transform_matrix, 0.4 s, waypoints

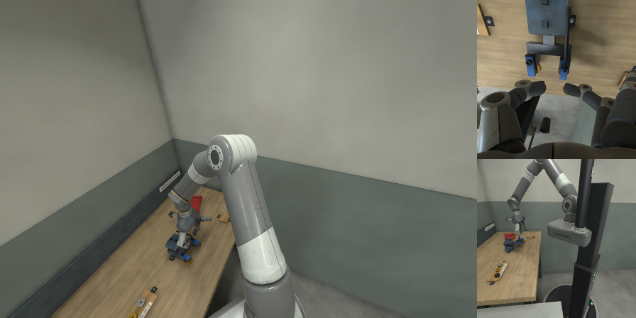R 520 108 153, -12 1 -99, 65 -75 -9, 29, tips 0 -31 159, 30 124 157, 0 22 159, -30 125 157. Base. Camera 18 114 936, 73 -39 -56, -47 -88 0
matrix: 0.747 0.654 -0.121 0.520 0.660 -0.751 0.015 0.108 -0.081 -0.091 -0.993 0.153; gripper: 0.029; thumb: 0.000 -0.031 0.159; index: 0.030 0.124 0.157; middle: 0.000 0.022 0.159; ring: -0.030 0.125 0.157
base: 0.000 0.000 0.000

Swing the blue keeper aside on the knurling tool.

matrix: 0.759 0.652 0.000 0.521 0.652 -0.759 0.002 0.089 0.002 -0.001 -1.000 0.100; gripper: 0.027; thumb: 0.000 -0.026 0.158; index: 0.030 0.125 0.157; middle: 0.000 0.024 0.160; ring: -0.030 0.126 0.157
